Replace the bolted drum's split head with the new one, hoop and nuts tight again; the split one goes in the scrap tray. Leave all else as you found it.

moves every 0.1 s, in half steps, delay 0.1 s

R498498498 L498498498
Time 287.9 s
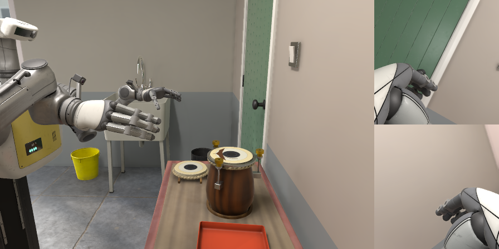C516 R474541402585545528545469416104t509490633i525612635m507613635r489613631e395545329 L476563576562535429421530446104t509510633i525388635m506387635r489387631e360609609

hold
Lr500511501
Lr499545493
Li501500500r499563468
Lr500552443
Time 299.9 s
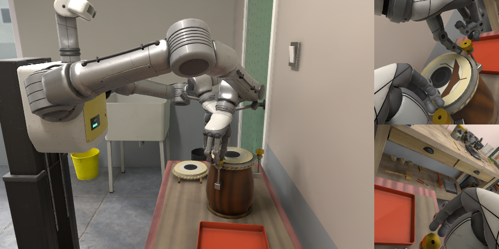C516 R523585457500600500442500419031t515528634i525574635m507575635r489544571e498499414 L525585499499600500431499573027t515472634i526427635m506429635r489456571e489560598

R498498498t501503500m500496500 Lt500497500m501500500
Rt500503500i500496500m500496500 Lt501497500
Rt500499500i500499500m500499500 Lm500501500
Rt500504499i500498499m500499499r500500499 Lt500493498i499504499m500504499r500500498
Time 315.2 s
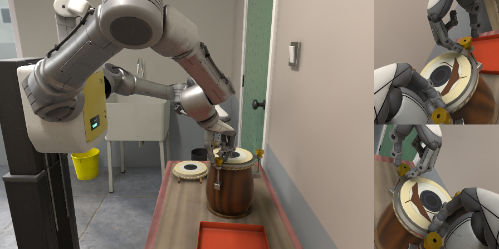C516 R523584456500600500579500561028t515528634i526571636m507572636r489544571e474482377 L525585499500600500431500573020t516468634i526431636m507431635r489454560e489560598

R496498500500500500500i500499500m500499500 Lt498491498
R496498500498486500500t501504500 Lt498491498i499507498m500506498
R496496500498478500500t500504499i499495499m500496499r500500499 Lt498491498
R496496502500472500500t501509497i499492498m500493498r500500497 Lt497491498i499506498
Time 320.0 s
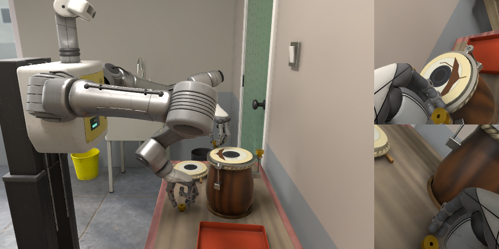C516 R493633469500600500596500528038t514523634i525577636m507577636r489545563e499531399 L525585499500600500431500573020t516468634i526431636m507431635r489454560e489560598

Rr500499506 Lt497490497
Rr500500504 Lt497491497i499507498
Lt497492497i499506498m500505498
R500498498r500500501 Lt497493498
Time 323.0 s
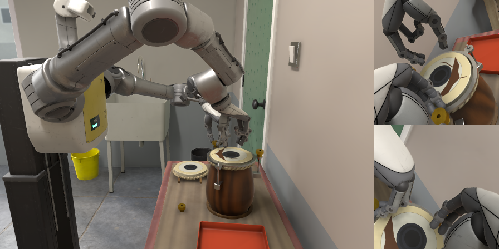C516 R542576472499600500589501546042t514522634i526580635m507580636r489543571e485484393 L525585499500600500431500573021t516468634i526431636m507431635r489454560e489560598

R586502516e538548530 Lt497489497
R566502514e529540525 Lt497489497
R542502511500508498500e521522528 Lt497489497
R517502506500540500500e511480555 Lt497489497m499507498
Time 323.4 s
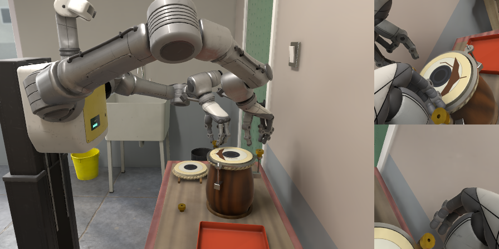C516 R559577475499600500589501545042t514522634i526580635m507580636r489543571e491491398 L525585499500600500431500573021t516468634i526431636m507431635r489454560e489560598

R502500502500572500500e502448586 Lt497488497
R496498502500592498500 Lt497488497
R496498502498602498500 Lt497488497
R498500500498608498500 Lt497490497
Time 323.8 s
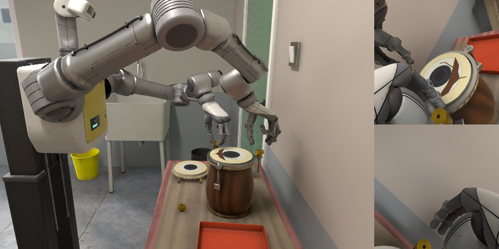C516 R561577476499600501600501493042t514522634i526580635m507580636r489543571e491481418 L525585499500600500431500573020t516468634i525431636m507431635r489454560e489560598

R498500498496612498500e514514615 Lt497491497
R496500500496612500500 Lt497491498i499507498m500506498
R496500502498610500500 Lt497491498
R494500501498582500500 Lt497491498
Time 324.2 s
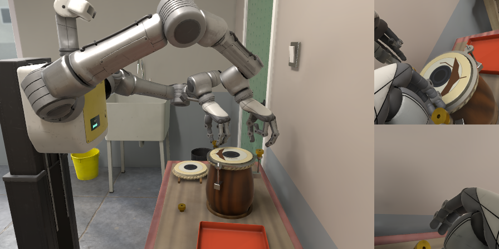C516 R561577476500600501562501422042t514522634i526580635m507580636r489543571e494486439 L525585499500600500432500573021t516468634i526431636m507431635r489454560e489560598

R494502499498538500500 Lt496491498
Lt497492498i499506498m500505498
Lt497493498
Lt497494498
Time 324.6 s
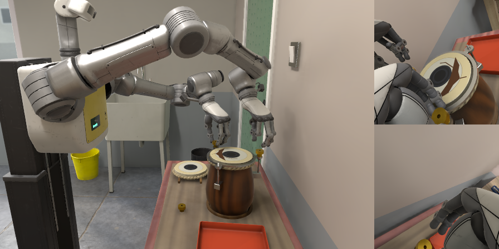C516 R561577476500600500539501408042t514522634i526580635m507580636r489543571e495489442 L525585499500600500431500573021t516468634i526431636m507431635r489454560e489560598

Lt497494498m500505498
Lt497493498
R496498496 Lt497491498i499507498m500506498
Lt498489497i499508498m500507497
Lt498489497
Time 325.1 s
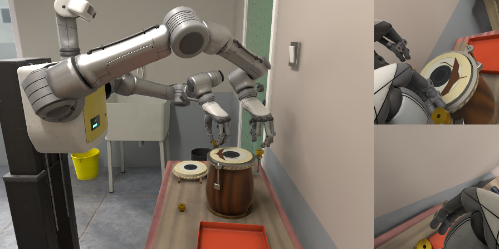C516 R560577476500600500540500408042t514522634i526580635m507580636r489543571e495489442 L525585499500600500431500573020t516468634i527431636m507431635r489454560e489560598

Lt497490497
Lt497490498
R498500498t500502500i500498500m500497499 Lt497491498i498507498m500506498
R498512498i500499500m500498499 Lt497491498
R498524498t500507499i500497500m500496499r500500499 Lt497492498
R498528498t500499500i500501500m500501500r500500501 Lt497493498i499506498m499505498
R496524498t500504500i500498500m500498500r500500499 Lt497494498
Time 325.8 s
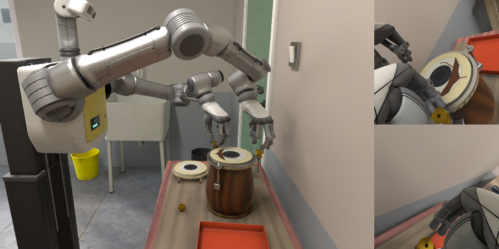C516 R561581476500600500540500408035t515526634i526577635m507577635r489543571e496492443 L525585499500600500431500573021t516468634i526431636m507431635r489454560e489560598

R496522498t500499500m500499500r500500501 Lt497494498i499505498
R498518498t501503500i500495500m500495500 Lt497494498
R498510498t500503500i500496500 Lt498491497i499507498m500506497
Ri500496500m500496500 Lt498489497i498508498m500507497
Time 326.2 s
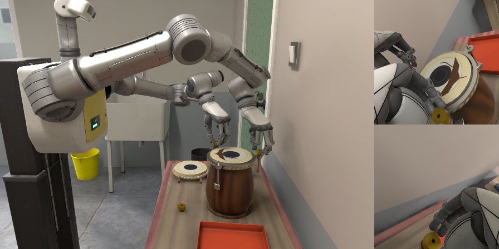C516 R561586476500600500540500408031t515527634i526574635m507574635r489543571e497494443 L525585499500600500431500573021t516468634i526431635m506431635r489454560e489560598

Rt500503500i500496500m500496500 Lt498489497
Rt500503500i500496500m500496500 Lt498489497i498508498
Rt500503500i500496500 Lt498489497
Rt500500501i499500500m500501500 Lt498489497
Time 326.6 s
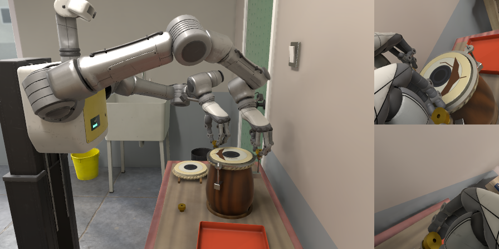C516 R561586476500600500540500408024t515530634i525570636m507570635r489543571e497494443 L525585499500600500432500573020t516468634i526431635m507431635r489454560e489560598

Rt500504499i499498499m500498499r500500499 Lt498489497
R498496498t501510497i499495498m500495498r500500497 Lt498489497
Rt501513496i499493498m499493498 Lt497489497
Rt501512497r500500497 Lt497489497
Rt501513497i499493499r500500497 Lt497489497
Rt501513497r500500497 Lt497489497
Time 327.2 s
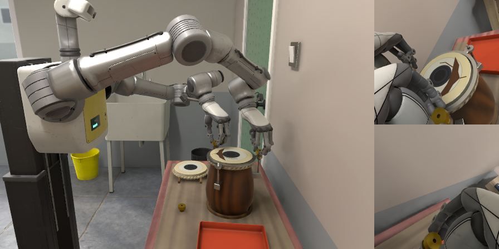C516 R561586476500600500540500408021t515531634i525569635m506568635r489543568e497494443 L525585499500600500432500573020t516468634i526431635m507431635r489454560e489560598

R496496498500498500500t502524492i499487496m500489496r500500497 L498498500500496500500t499477492i498514495m500512495r500500501
R496496498500494500500t504537484i498481493m500483492r500501497 L498498498500492500500t501465485i497521492m499519491
R498496498500466498500t504538482i497480492m500482491r500501497 L496498498500466500500t502463484i497522492
R498496498500426498500t504539482i496479492m499482492r500501497e489462459 L496498498500426500500t502463483i496521492m499519491e522500463
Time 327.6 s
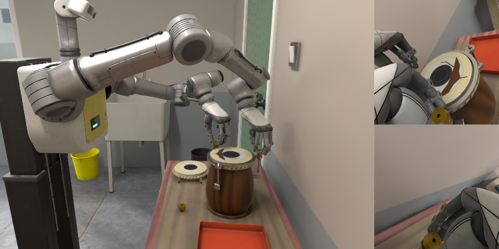C516 R560586476500600500544500410019t516533634i526569635m507567634r489544564e497492441 L525586499500600500427500569018t516467633i527432635m507432634r489454561e489559597

R498496496500400500500t504538483m499483492r500501498 L496498496502400500500t502464484
R498496496500394500500t503535485i497480493m499484493 L495498495502394500500t501467486i495519493m499518492r500500499e554456425
R498496496502392500500t501517494i499490497m500493497 L495500495502392500500t500483495i498510497m499509497e561414420
R496496498502392500500t500500499i501500500m501500500r500499501 L496500496502392500500t500499500i501500500m499500500r500500501e558402411
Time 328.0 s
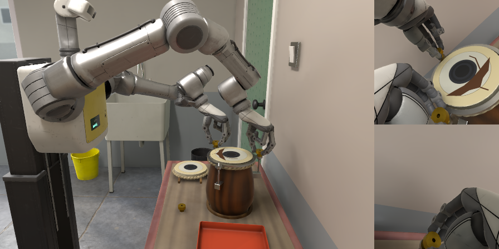C516 R561586475500600499593500463019t516533634i526569635m507566635r489545561e494484425 L525586499500600499400500504019t516467634i526432635m506432635r489454560e499551583

R496498498502400500500t500499500i500501500m500501500 L498498496502398500500t500500499m500499500r500500501e548396410
R496498498502410502500 L498498496502408500500t500500499i501500500e537386417
R496498498502420500500e505540439 L498498498502420500500e523398425
R496498498502450500500t500499500i499500500m500499499e504558435 L498498500502448502500i500499500e510436450
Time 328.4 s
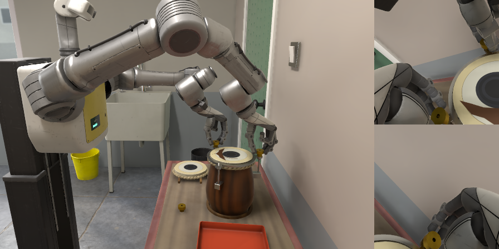C516 R561585475499600499594501533023t515531634i526572636m507570635r489544562e493489406 L525586499501600499422500437022t515469633i528431635m506430635r489454561e507528566

R496496502502484500500t499496500i499503499m500503499 Lt500503500i500496500m501497500e503462477
R496500500502528502500t499494500i499506499m501506499r500500504 L498498502500520500500t499507501i499492500m501493500r500502504e495448509
R494500503500562500500m500507499r500499506 L496496502500552500500t499507501m501492500r500502507e487426528
R495496505500582500500i500502500m500504500r500499506 L495496505500570500500t499504501i499497500m500495500r500502507e481428541
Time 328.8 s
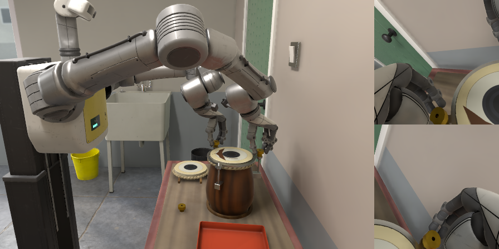C516 R561586475499600500594501533032t515527634i525576635m507574634r489544565e493488408 L525586498500600500425500434032t515473634i527425636m507425635r489455563e506516566

R496496504500598500500m500501501r500500505 L496496504500580500500t500501500i499500500m500500501r500501505
R500500502498608498500 L498498502500588500500m500502500r500501503e473494582
R502500502496610498500i500499500 L500498502498590500500r500500502
R500500502498610500500t500502500i500498500m500498500r500500501 L500500502498590502500
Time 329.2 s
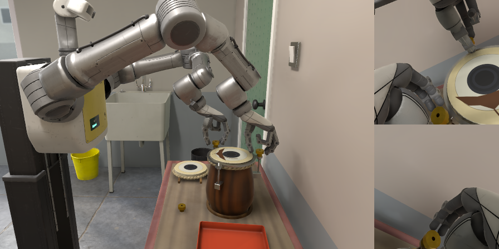C516 R560585475500600501593500462035t514525634i525577635m507577635r489544571e494484430 L524586499500600501401500489036t514475634i526424635m507423635r489457570e501511581

R498500500498612500500t501504500i500496500m500495500 L498498500498592500500r500500501
R496500498498596500500i500496500m500495500 L498498498498592500500t500498500i500503500m500502500
R494500501498556500500t500503500i500496500m500495500 L498498500498592500500t501496500i500505500m500505500
Rt500503500i500496500 L500496500498578500500i500505500
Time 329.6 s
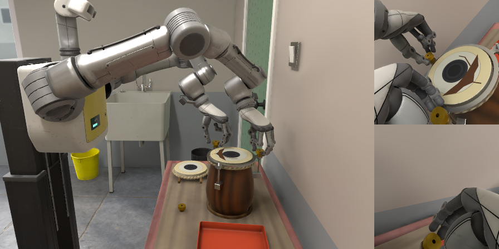C516 R561585476500600500544500410027t515529634i525573635m507572635r489543571e497493443 L524586499500600501416499554033t514474634i526425636m507425635r489457571e493511597

R496498496500494500500 L502494498496546498500t501496500i500505500m500505500
R497498494500468500500i500499500m500498499 Lt501497500i500501500m499500500
R498498496500434500500t501512496i499495498m499493497r500500498e490468465 L498498498498494500500t500501500i499502500m499500500
R496498496500408500500t502522493i499491497m499490496r500500497 L496500498500468502500t500493499i499505499m500503499r500500499
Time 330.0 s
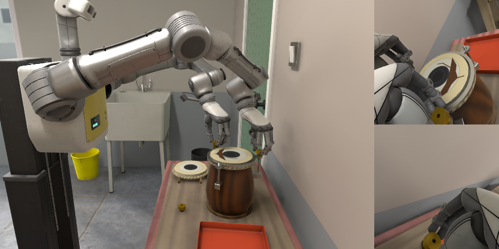C516 R561586476500600500556500417024t515530634i525570635m507569635r489543571e495489439 L525585499500600500435500576025t515470634i526429636m507429635r489457571e491513600

R496496496500398500500t502522493i499490497r500500497 L496500496500434502500t501484496i498510497m500509497r500500497e522500465
R498496496500396500500t501521493i499489497m500490496r500500497 L498498496502408500500t502478493i498514496m500512496r500500497
R498496496502396500500t501520494r500500497 L498498496502396498500t501487496i499510497m500508497r500500497
R496496496502400500500t501518494m500491497r500500497 L498498496502398498500t500490497i499508498m500506498r500500497
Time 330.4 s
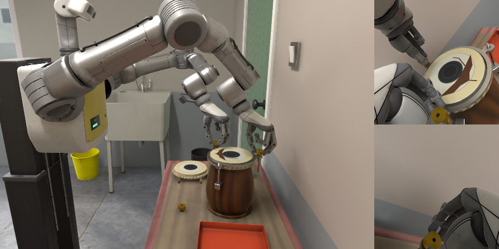C516 R561586475500600499598500478020t516533633i526570635m506568634r489544567e493484421 L525586499499600500406499533020t516466633i526430635m507431635r489457568e497512590

R496498498502410500500t501516495i498490497m500492497r500500497 L498498496502408498500t500491497i499507498m500505498r500500497
R496498500502418500500t500512497i498492498m500493498r500501497 L498496498502416500500t500492498i499505499m500504499r500500497
R496496498502444500500t500511497r500501497 L496498498502412500500t500492498m500503499r500499497e530506414
R496496498504476500500t500510497m500493498r500501497 L496498498504406500500t500492498i499504499e523476401
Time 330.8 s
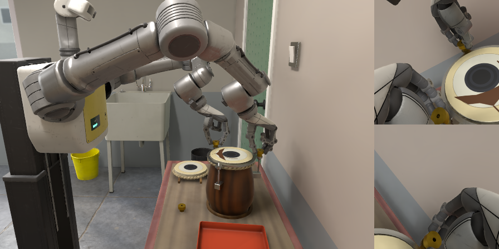C516 R561585475500600499591500541020t516533633i526571635m507569635r489544563e493493402 L525586499500600499406499466021t516468634i526431635m507431635r489456565e504513572

Rt499508498i499493498m500494498r500501498e503514492 L496496498504428500500t500496499i500502499m500501499r500501500e512462416
Rt499508498 L496496498502464500500t500500499i500500499m500500499r500501502e503470453
Rt499507498r500502499 L498498500500518500500t500501500i500499500m500499500e492464499
Rt499507498 L498498502500572500500t500501500
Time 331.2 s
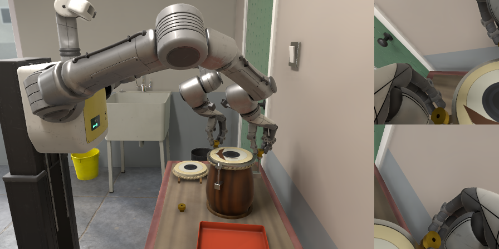C516 R561585475501600500589499546021t516533634i525571635m507569635r489545561e493493401 L525586498500600500427500432023t515469633i527430635m507430635r489457565e505505562

Rt499507498m500495498 L496496500500600500500t500501500i500499500m500499500e477492581
Rt499507498 L496496502500606500500t500502500i500498500m500498500
Rt499507498m500494497 L496498502500608500500t499505500i500494500m500495500r500500501
Rt499507498 L496498502500608500500m500495500r500500503
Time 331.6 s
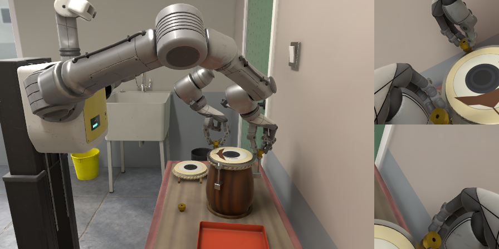C516 R561585475501600500589499546021t516533634i526571635m507569635r489547560e493493401 L525586499500600500400500497027t515471633i526428635m507428635r489457565e499503581

Rt499508498 L496498502498604500500r500500504
Rt499509498i499492498m500493498 L496498502498600502500t500501501i499499500r500500504e462498569
Rt499510497 L512496513496576500500r500500503e469486544
Rt499510497 L536494530496536498500e476496535
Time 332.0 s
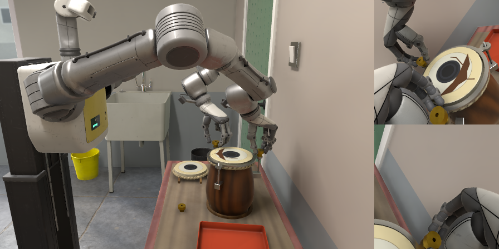C516 R561585475501600500589499546021t516533634i526571635m507569635r489547560e493493401 L525586499499600502425498566035t514475634i526424635m507423635r489457570e491501595

Rt499509497 L538496534496510498500m500500501e485510526
Rt498508498 Le495512513
Rt498508498i499493498 L502498504
Rt498508498m500494498
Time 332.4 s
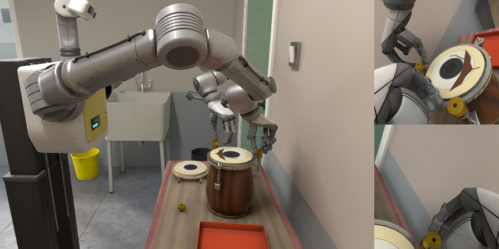C516 R561585475501600500589499546021t516532634i526570635m507569635r489547560e493493401 L531585504500600500431500573035t514475634i525424635m507423636r489457571e488502599

Rt498508498
Rt498507498 L496498498
Rt498507498
Rt498507498i499494499m500495498 L494498497
Rt498507498
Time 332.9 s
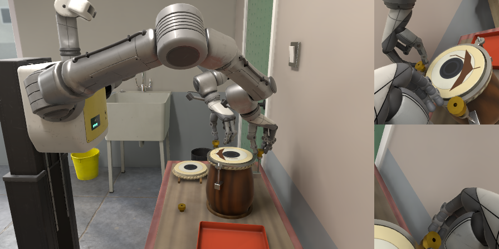C516 R561585475501600500589499546021t516532634i526571635m507569635r489547560e493493401 L531585504500600499431500573035t514475634i525424635m507423636r489457571e488502599

Rt498507498
Rt498506498
Rt498505499i499494498
Rt498505499i499495498m500495498 L496498496
Rt498505499 L495498478
Rt498506498 L489498459
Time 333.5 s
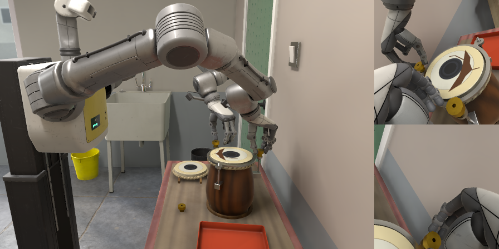C516 R561585475501600500589499546022t516532634i525571635m507569635r489547560e493493401 L530585503500600499431501573035t514475634i525424635m507423636r489457571e489502598

Rt498507498i499494499 L472498447
Rt498508498i499493499m500494498 L454498449
Rt498509497i499493498 L444498466
Rt498509498 L448498488t501493499
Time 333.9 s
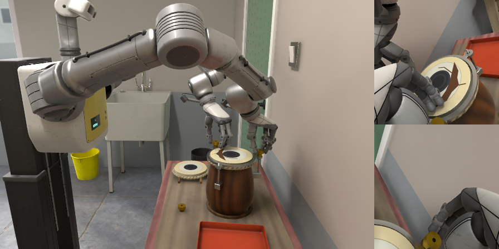C516 R561585475501600500589499546021t516533634i525571636m507569635r489547560e493493401 L523585494500600500431500573037t514477635i525424635m507423636r489457571e493501591

Rt497507498 L468498518
Rt497506498 L493498541t500500499e479496531
Rt497506498 L520498550t500501500
Rt497507498 L542498547
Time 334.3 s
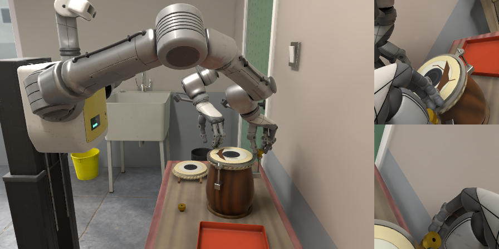C516 R561585475501600500589499546021t516532634i525570635m507568635r489547560e493493401 L521585500500600499432501573039t514475634i525424635m508416637r489457571e489499597

Rt498509498 L550500534m499508498
Rt498510498 L546500515m499505498
Rt498510497 L526500483i499504499m500501499
Rt498510497 L501498458i500501500
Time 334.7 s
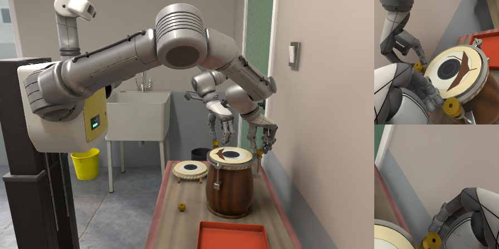C516 R561585475500600500589500546021t515532634i525570635m507568635r489547560e493493401 L530585503500600499431500573035t514475634i525424635m506424635r489457571e489501598

Rt497509497i500495499 L474496447
R496498500500500500500t497508498 L454496451
Rt497508498i499495499 L444496466e511488473
Rt497509498 L448498488t501492499
